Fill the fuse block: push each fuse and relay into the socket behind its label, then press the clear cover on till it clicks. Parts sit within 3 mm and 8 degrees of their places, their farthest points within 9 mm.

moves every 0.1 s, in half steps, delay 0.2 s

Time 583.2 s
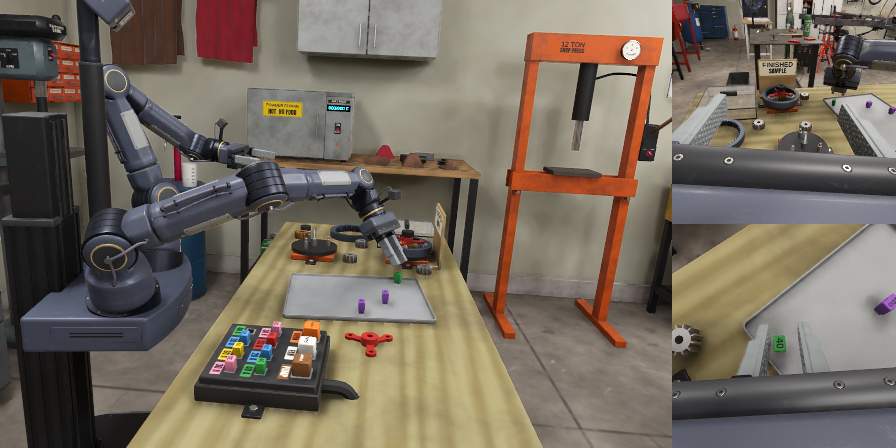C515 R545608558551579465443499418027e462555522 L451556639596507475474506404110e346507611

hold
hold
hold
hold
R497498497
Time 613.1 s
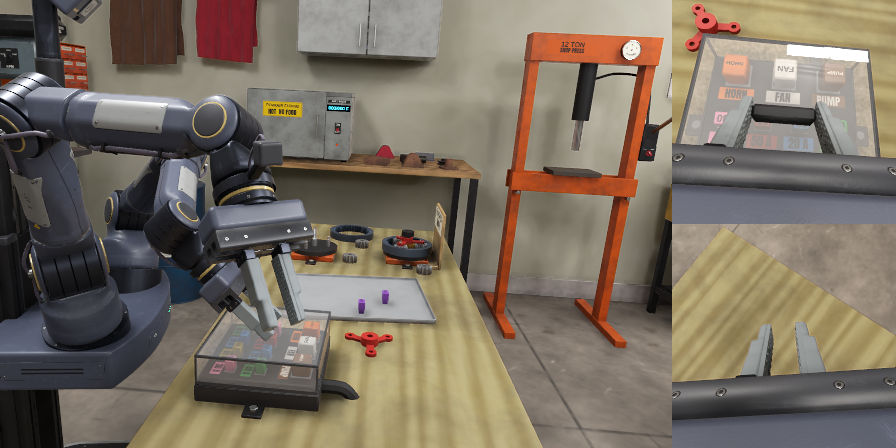C515 R488563373535579449418500443022e394517432 L478599449573568493492499400059e419540526

hold
hold
L497496503
hold
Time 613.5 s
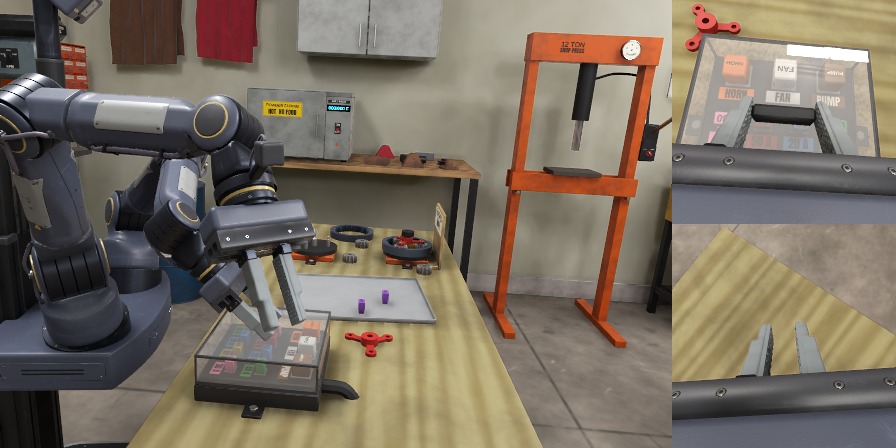C515 R488563373535579449418500443022e394517432 L478599449573568493492499400059e419539527

L498498501501500502525
hold
hold
hold
L497500503
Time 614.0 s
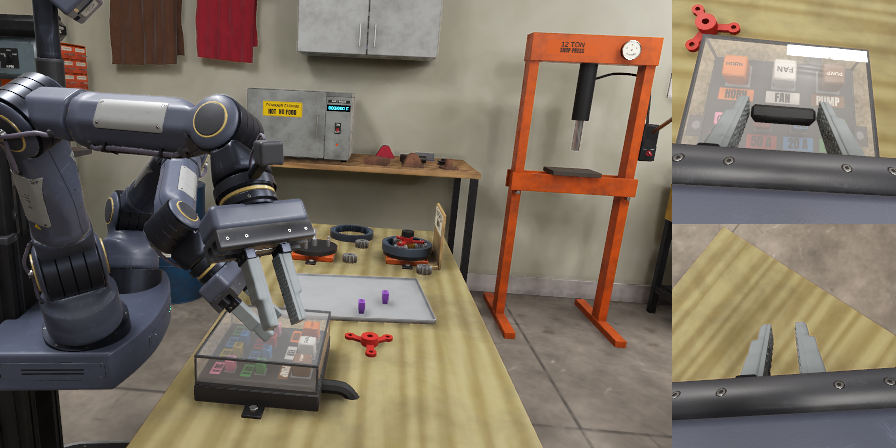C515 R488563373535579449418500443022e394517432 L478599449573568493491499400066e419539527

hold
L497496503
L497482503
L494462505
L488438511
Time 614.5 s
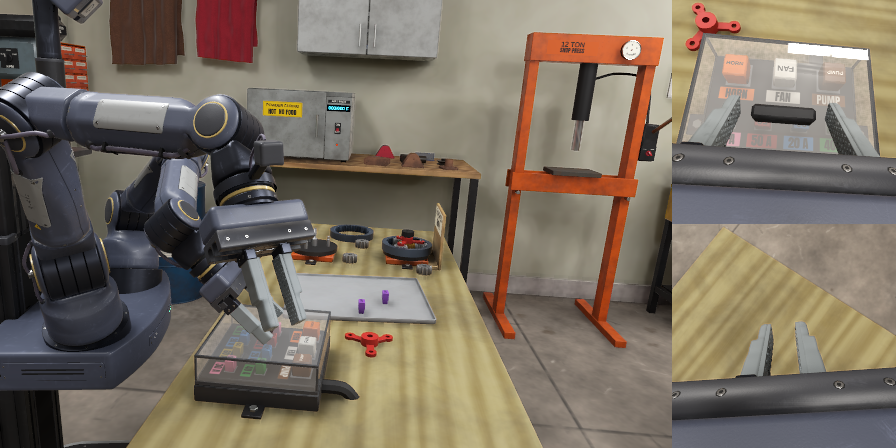C515 R488563373535579449418500443022e394517432 L478599449572569494492500400084e419539527

L481422522
L470416539
L459422553
L453436561
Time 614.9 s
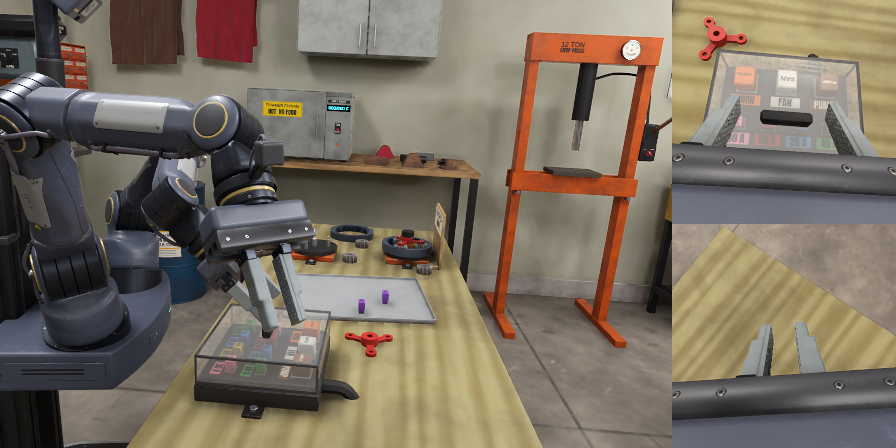C515 R488563373535579449418500443022e394517432 L476588451572569494492500400084e417534530

L451450561
L460464551
L471474535
L486488519
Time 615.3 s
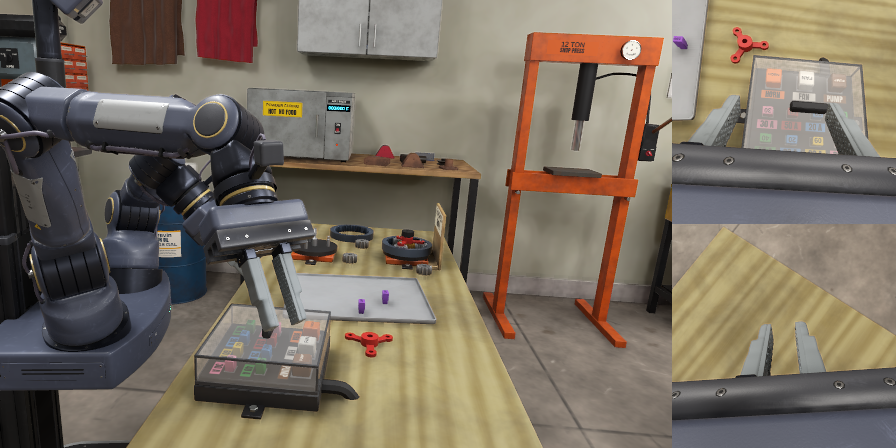C515 R488563373535579449418500443022e394517432 L469576461572569494491500400084e413523542

hold
hold
hold
hold
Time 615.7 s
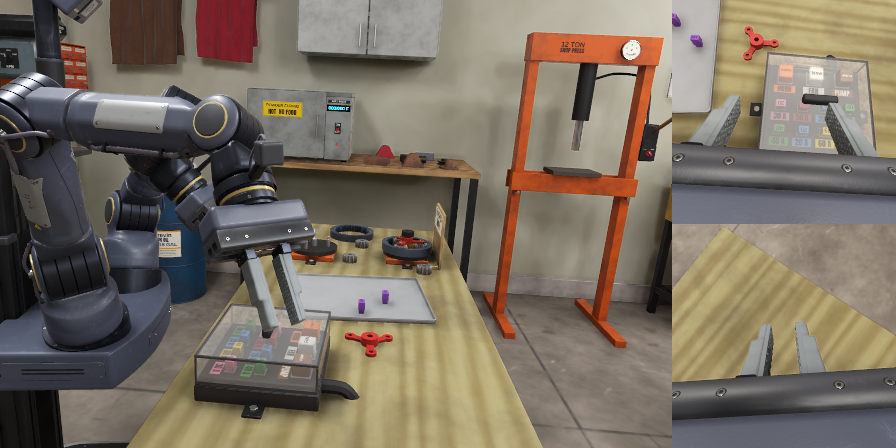C515 R488563373535579449418500443022e394517432 L464572467572569494491500400084e412519547

hold
hold
hold
hold
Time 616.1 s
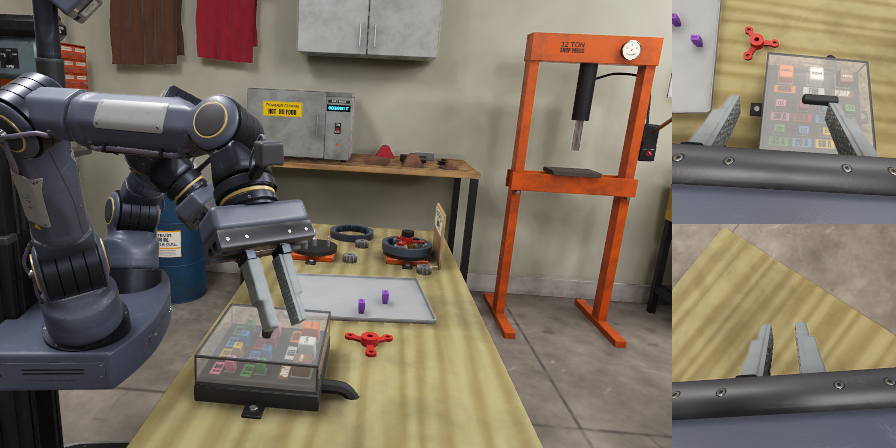C515 R488563373535579449418500443022e394517432 L464572467572569494492500400084e412519547

hold
hold
hold
hold
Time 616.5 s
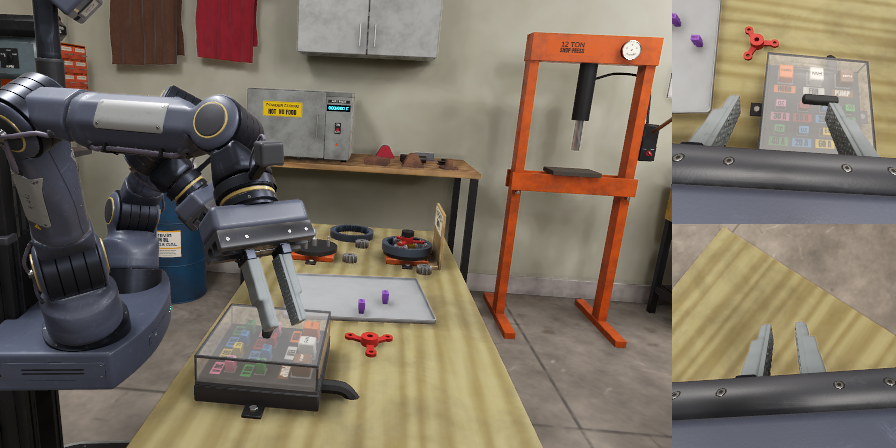C515 R488563373535579449418500443022e394517432 L464572467572569494492500400084e412519547

done
